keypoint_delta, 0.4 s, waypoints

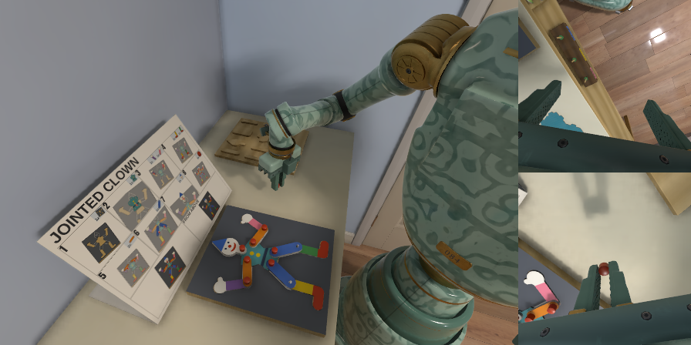R 58 534 512, 0 100 1, 75 -1 66, 13. L 215 425 3, 0 100 0, 53 0 -85, 110. Base. Camera 603, 1 69 72, 100 -1 0

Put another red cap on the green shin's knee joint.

R526501377511499507491499489 L500500500 B500500500
